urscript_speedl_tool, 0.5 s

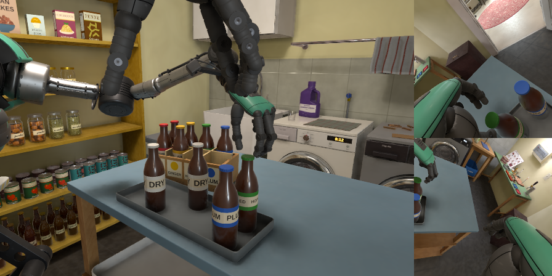R -27 13 260, 0 100 0, 97 0 25, 96, tips 15 -12 123, 21 106 124, 4 106 125, -13 107 122, -28 104 102. L 93 168 578, 1 100 0, -62 1 78, 43, tips 15 -18 124, 23 -76 126, 6 -76 125, -10 -40 66, -21 -39 60. Base. Camera 368, 0 25 97, 100 -1 0

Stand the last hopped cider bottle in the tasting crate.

speedl(in_tool([0.000, 0.000, 0.000, 0.00, 0.00, 0.00]), a=5) # right
rq_move(0) # right
set_thumb([0.000, 0.000, 0.000]) # right
set_index([0.000, 0.000, 0.000]) # right
set_middle([0.000, 0.000, 0.000]) # right
set_ring([0.000, 0.000, 0.000]) # right
set_little([0.000, 0.000, 0.000]) # right
speedl(in_tool([-0.001, 0.001, 0.058, 0.00, 0.00, 0.00]), a=5) # left
rq_move(140) # left
set_thumb([0.000, 0.000, 0.000]) # left
set_index([0.000, 0.000, 0.000]) # left
set_middle([0.000, 0.000, 0.000]) # left
set_ring([0.000, 0.000, 0.000]) # left
set_little([0.000, 0.000, 0.000]) # left
set_base([0.000, 0.000, 0.000])
